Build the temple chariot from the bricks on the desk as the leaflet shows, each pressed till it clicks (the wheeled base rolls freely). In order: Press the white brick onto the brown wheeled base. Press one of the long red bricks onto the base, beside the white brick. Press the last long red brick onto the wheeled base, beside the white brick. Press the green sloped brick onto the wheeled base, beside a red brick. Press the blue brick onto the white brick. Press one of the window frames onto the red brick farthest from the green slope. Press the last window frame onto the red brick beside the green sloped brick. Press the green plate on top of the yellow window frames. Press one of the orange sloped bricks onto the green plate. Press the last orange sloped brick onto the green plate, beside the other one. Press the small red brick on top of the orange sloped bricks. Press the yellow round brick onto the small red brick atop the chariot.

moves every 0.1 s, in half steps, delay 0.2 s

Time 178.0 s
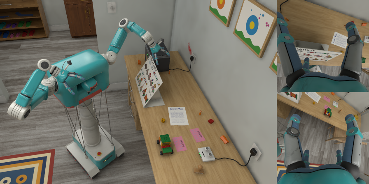C542 R408720513575566501487516402126t500427623i572500623m500572623r428500623e333732471 L550753640557582499576447463126t500573623i596500608m500427624r404500608e476713699

B437499519
B440499517
B445499517
B450499516
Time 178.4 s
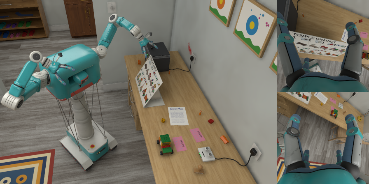C542 R390720535575566503489516402126t500427623i572500623m500572623r428500623e316732490 L528753666557582501577446465126t500573623i596500608m500427624r404500608e453713723

B456500515
B463500514
B470500514
B477499512
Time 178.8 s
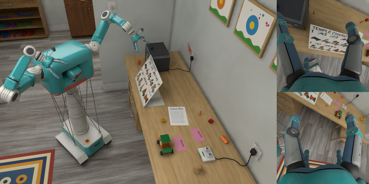C542 R374720553575566505492516402126t500427623i572500623m500572623r428500623e303732505 L509753687557582502578446467126t500573623i596500608m500427624r404500608e435713740

B486499511
B494500507
hold
hold
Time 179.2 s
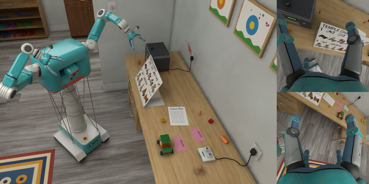C542 R369720559575566506494516402126t500427623i572500623m500572623r428500623e298732511 L501753696557582503578446468126t500573623i596500608m500427624r404500608e425713749

hold
hold
hold
hold
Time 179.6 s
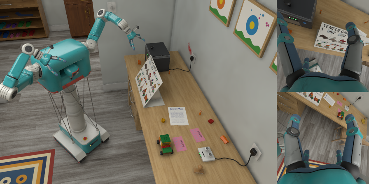C542 R370720559575566507494516402126t500427623i572500623m500572623r428500623e299732511 L501753697557582504579447469126t500573623i596500608m500427624r404500608e424713750

hold
hold
L496530530497498506500
L493562557494494515500
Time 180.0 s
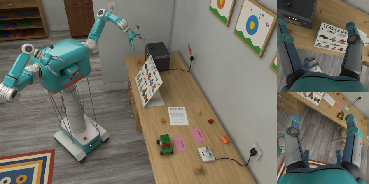C542 R370720559575566507494516402126t500427623i572500623m500572623r428500623e299732511 L502753696557582504579447469126t500573623i596500608m500427624r404500608e424713750

L492578571495492519500
L493586577495492519500
L492588580495492519500
L492586580495492519500
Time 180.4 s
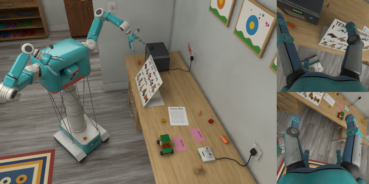C542 R370720559575566507494516402126t500427623i572500623m500572623r428500623e299732511 L500767709548588503585455474126t500573623i596500608m500427624r404500608e418713751

L491586578495490519500
L491588578496490521500
L494588579496492521500e524522507
L494588579497492520500e529526507
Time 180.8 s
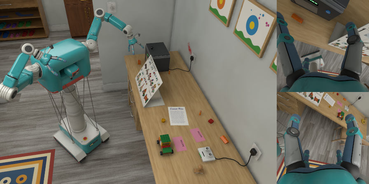C542 R370720559575566507494516402126t500427623i572500623m500572623r428500623e299732511 L498788727534594502593467482126t500573623i596500608m500427624r404500608e416713752

L492590580497490520500e536526503
L492590580497490520500e543530499
L494588579497490520500
L493590577499490519500
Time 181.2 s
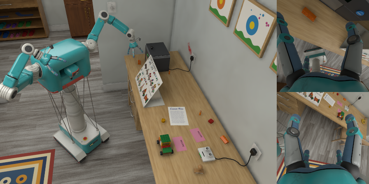C542 R370720559575566507494516402126t500427623i572500623m500572623r428500623e299732511 L496806742520598501597480488126t500573623i596500608m500427624r404500608e423718753

L493588573498492517500
L492586564498492517500
L496574546500494512500
L498558526
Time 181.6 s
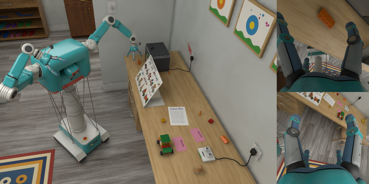C542 R370720559575566507494516402126t500427623i572500623m500572623r428500623e299732511 L494829761504600500600496496126t500573623i596500608m500427624r404500608e435727752

L497532511501500502500
hold
hold
hold
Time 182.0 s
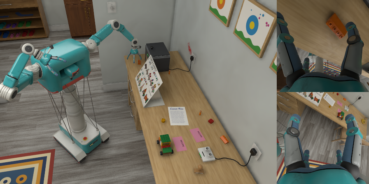C542 R370720559575566507494516402126t500427623i572500623m500572623r428500623e299732511 L493839766500600500600500497126t500573623i596500608m500427624r404500608e445735748

L500498500
hold
L506500499500498500500
L517504497
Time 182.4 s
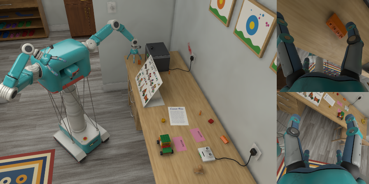C542 R370720559575566507494516402126t500427623i572500623m500572623r428500623e299732511 L493839766500600500600500497126t500573623i596500608m500427624r404500608e445735748

L519512496
L513522499
L505530502
L500534500
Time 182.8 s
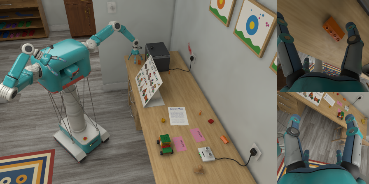C542 R370720559575566507494516402126t500427623i572500623m500572623r428500623e299732511 L497842765500600500600500498126t500573623i596500608m500427624r404500608e448737746

L500528500
L498518501
L497510502
L496502500
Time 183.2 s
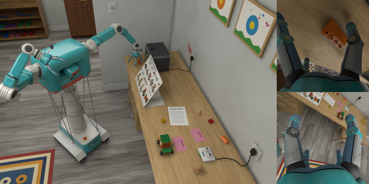C542 R370720559575566507494516402126t500427623i572500623m500572623r428500623e299732511 L497848765500600500600500498126t500573623i596500608m500427624r404500608e452742743

L488498500500498500500
L477498499
L469498501
L466496501
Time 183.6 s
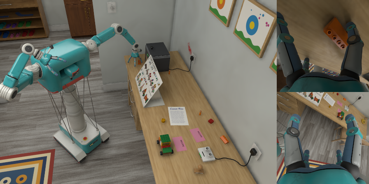C542 R370720559575566507494516402126t500427623i572500623m500572623r428500623e299732511 L496850765500600500600500499126t500573623i596500608m500427624r404500608e453742743

L468496500
L468498500
L467498502
L467498502
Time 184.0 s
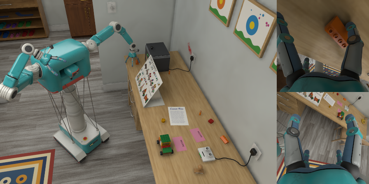C542 R370720559575566507494516402126t500427623i572500623m500572623r428500623e299732511 L488849765500600500600500499126t500573623i596500608m500427624r404500608e449739746

L473498501
L481498499
L491490500
L501480502
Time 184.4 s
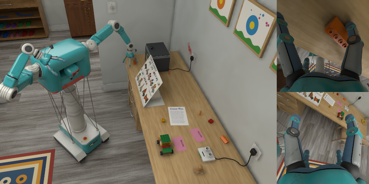C542 R370720559575566507494516402126t500427623i572500623m500572623r428500623e299732511 L482850766500600500600500499126t500573623i596500608m500427624r404500608e446736747

L504464500
L504444500
L503448501
L500474500
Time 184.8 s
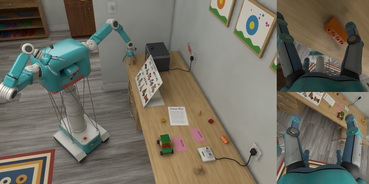C542 R370720559575566507494516402126t500427623i572500623m500572623r428500623e299732511 L482844766500600500600500499126t500573623i596500608m500427624r404500608e443733749

L500494500
hold
hold
L506498499499524498500t500494501m500508500
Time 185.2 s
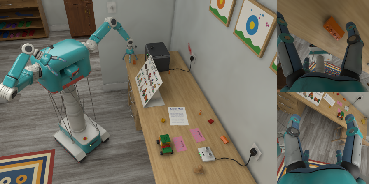C542 R370720559575566507494516402126t500427623i572500623m500572623r428500623e299732511 L482839766500600500600500499126t500573623i596500608m500427624r404500608e439729750

L513500499499546498500m500510500
L515502498500556500500t500495500m500503499
L515500498500562500500t500497500m500502499
L516500500500566500500t500497499m500502499
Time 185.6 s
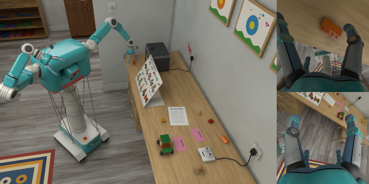C542 R370720559575566507494516402126t500427623i572500623m500572623r428500623e299732511 L483839766500600500598500482120t500568624i596500608m500435624r404500608e440730750

L516500500499564498500t500497500
L518500499501564497500t500499501m500503501
L518500499502564499500t500494501i498500501m500510501r502500502
L518500499500566500500t500499500i500500499m500499500r499500500
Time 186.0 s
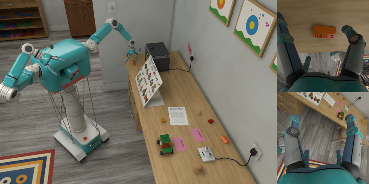C542 R370720559575566507494516402126t500427623i572500623m500572623r428500623e299732511 L487840765500600500579500438113t500564623i596500608m500438623r404500608e442732749

L516502500500564500500t500500499i501500499
L516502500499562498500
L513500499499558498500
L512498500500548500500
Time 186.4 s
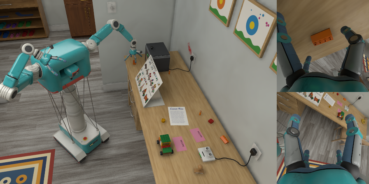C542 R370720559575566507494516402126t500427623i572500623m500572623r428500623e299732511 L492840765500600500534500406110t500562623i596500608m500439623r404500608e444734748

L509500500500536500500
L504500500500518500500
L501498502500506500500
hold
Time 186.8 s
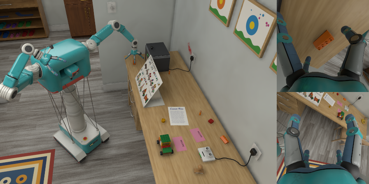C542 R370720559575566507494516402126t500427623i572500623m500572623r428500623e299732511 L494841765500600500502500400112t500563623i597500608m500437623r405500609e446735747

hold
L496510500t500495500m500504500r499500499
L492520502500498500500t500487500m500512500
L494526501m500512500
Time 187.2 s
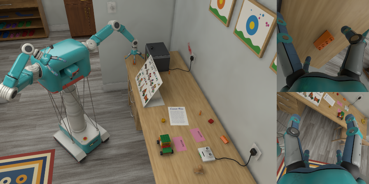C542 R370720559575566507494516402126t500427623i572500623m500572623r428500623e299732511 L494841765500600500501500400112t500562623i597500608m500437623r405500609e447736747

L498526501t500492500m500512500
L498520501m500512500
L500512500t500497500m500512500
Lt500495500m500512500
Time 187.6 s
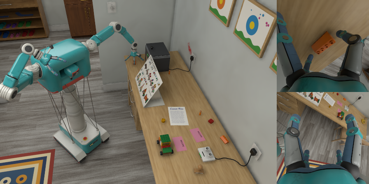C542 R370720559575566507494516402126t500427623i572500623m500572623r428500623e299732511 L493847765500600500502500400085t500550623i597500608m500451623r405500610e449739745

Lt500492500m500512500
Lt500492500m500505500
Lt500489500m500505500
Lt500494500m500502500
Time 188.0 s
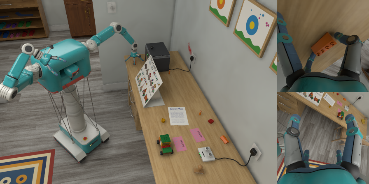C542 R370720559575566507494516402126t500427623i572500623m500572623r428500623e299732511 L493848765500600500502500400068t500545623i597500608m500463623r405500610e451740745

Lt500487497i497500503m500523492r500500499
Lt500475490i495500504m500541478r502500502
Lt500465482i495500504m500549465r505500504
Li495500504m500547468r505500504
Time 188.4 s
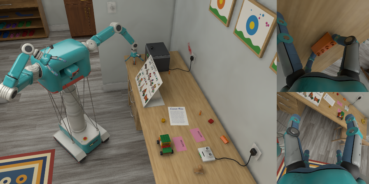C542 R370720559575566507494516402126t500427623i572500623m500572623r428500623e299732511 L493848765500600500502500400058t500538623i596500609m500467623r406500611e451740745

Lt500463482i495500504m500547467r505500504
Lt500464483i495500504m500548467r505500503
Li494500504
L498492497i494500504r503500502
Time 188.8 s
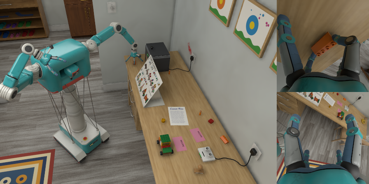C542 R370720559575566507494516402126t500427623i572500623m500572623r428500623e299732511 L493848765500600500502500400056t500537622i589500614m500468622r412500615e451740745

L496460484499494498500i494500504r505500503
L490424466496488497500
L483414441494480497500
L478420416494474497500
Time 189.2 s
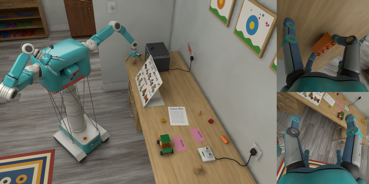C542 R370720559575566507494516402126t500427623i572500623m500572623r428500623e299732511 L493843763501600499505499400056t500538622i583500619m500468622r417500619e448737746

L476430404492470498500r502500501
L476436399489466497500
L473440398487464498500
L472442397487464498500i501500499r502500501
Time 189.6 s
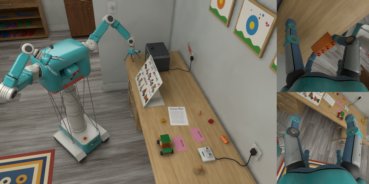C542 R370720559575566507494516402126t500427623i572500623m500572623r428500623e299732511 L488826744505600494525493403056t500538622i581500620m500468622r420500620e434725751

L473444394487464498500
L474444396486466499500i500500499
L474444396486466499500i498500501r501500500
L474444396487464501500i496500502
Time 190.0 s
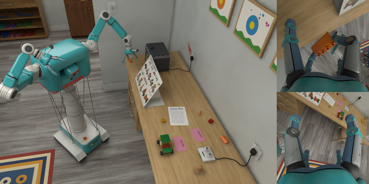C542 R370720559575566507494516402126t500427623i572500623m500572623r428500623e299732511 L483815723509599488546485413056t500538622i581500620m500468622r422500621e426717751

L474444396485466502500i495500502r502500500
L472444397485466502500
L472444397485466502500
L474444396483466503500e522506495
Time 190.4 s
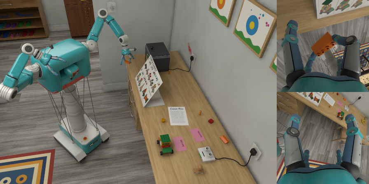C542 R370720559575566507494516402126t500427623i572500623m500572623r428500623e299732511 L477801696515597479569475432056t500538622i577500621m500468622r424500621e423712749

L474444396484466504500
L476444396484466504500
L475444395481466504500
L475444397481468504500
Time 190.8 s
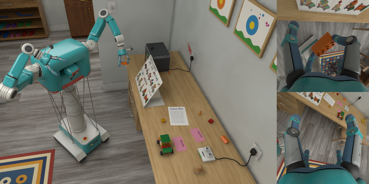C542 R370720559575566507494516402126t500427623i572500623m500572623r428500623e299732511 L472791676519595473582470452056t500538622i575500622m500468622r424500621e428713747

L476446404482470505500
L480448406482470505500e626612446
L480446403482470505500e628610405
L476444396481470506500e609578371
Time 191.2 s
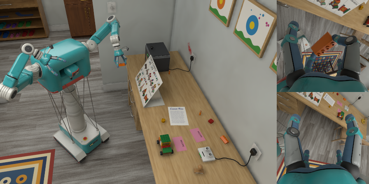C542 R370720559575566507494516402126t500427623i572500623m500572623r428500623e299732511 L466778650523591465593469480056t500538622i575500622m500468622r424500621e446724742

L473444394481468506500e583544357
L471444395482468508500
L473446398480470509500
L475448402480472509500
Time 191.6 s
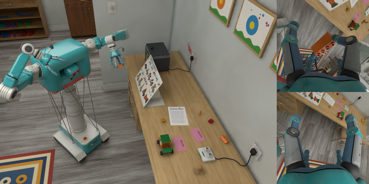C542 R370720559575566507494516402126t500427623i572500623m500572623r428500623e299732511 L461766627528587459596472506056t500538622i575500622m500468622r424500621e470742717

L476454417483478507500
L480462436487484505500
L487476461490490503500
hold
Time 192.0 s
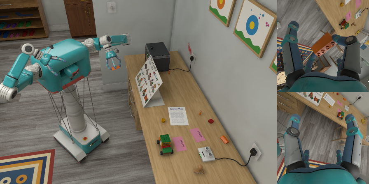C542 R370720559575566507494516402126t500427623i572500623m500572623r428500623e299732511 L456755606531583454594480528056t500538622i575500622m500468622r424500621e475741689

L500496500
hold
hold
B502500500
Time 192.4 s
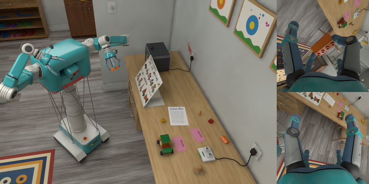C542 R370720559575566507494516402126t500427623i572500623m500572623r428500623e299732511 L456753603532582453593482531056t500538622i575500622m500468622r424500621e475739683

B509500499
B517500498
B524500497
B531500495
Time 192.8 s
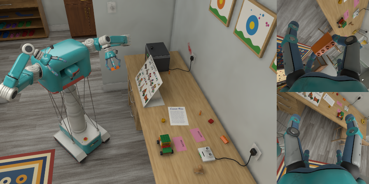C542 R372720557575566506494516401126t500427623i572500623m500572623r428500623e300732510 L457753602532582452593481531056t500538622i575500622m500468622r424500621e476739682

B538500493
B545499492
B551499491
B556499493
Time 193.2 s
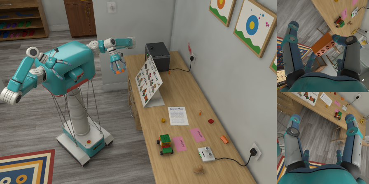C542 R383720547575566506493516402126t500427623i572500623m500572623r428500623e309732501 L469753590532582452594482530056t500538622i575500622m500468622r424500621e486739673

B560498494
B564498494
B567498496
B569498496
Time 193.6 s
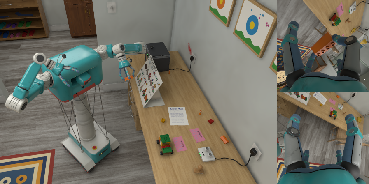C542 R398720529575566504490516402126t500427623i572500623m500572623r428500623e323732486 L486753569530582451594482527056t500538622i575500622m500468622r424500621e505739652

B570498496
B570497497
B569497498
B567497501
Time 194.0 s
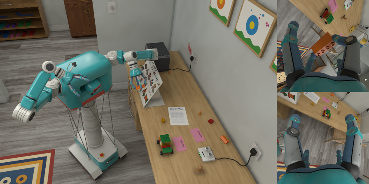C542 R416720509575566502488516402126t500427623i572500623m500572623r428500623e341732466 L504754548529582451595482525056t500538622i575500622m500468622r424500621e528739627

B565498503
B561498504
B556498505
B551498507
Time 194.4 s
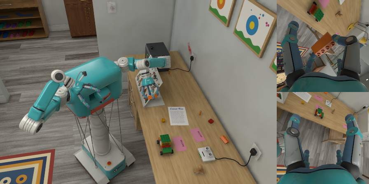C542 R436720484575566499485516403126t500427623i572500623m500572623r428500623e358732446 L525754520527582450596482522056t500538622i575500622m500468622r424500621e549739601

B545498510
B539498512
B532498513
B524498515
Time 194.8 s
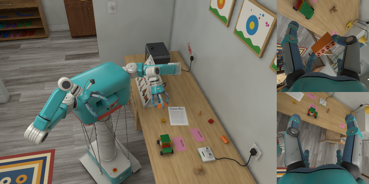C542 R448720467575566497482517403126t500427623i572500623m500572623r428500623e370732431 L538754501526582449596482519056t500538622i575500622m500468622r424500621e566739580

B516498516
B508499515
hold
hold
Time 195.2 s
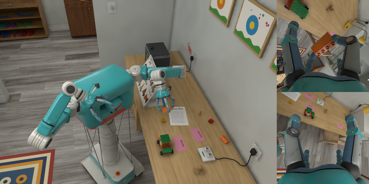C542 R455720460575566498483517403126t500427623i572500623m500572623r428500623e377732422 L545754494526582449596482520056t500538622i575500622m500468622r424500621e573739572

hold
hold
hold
hold
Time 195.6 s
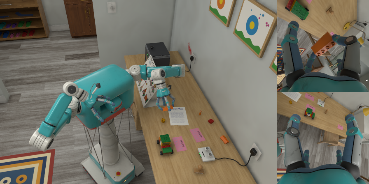C542 R456720461575566499484516403126t500427623i572500623m500572623r428500623e380732420 L545753496527582449596482521056t500538622i575500622m500468622r424500621e573739574

hold
L501536502508500504500
L503578500519500509500
L504602499524498513500
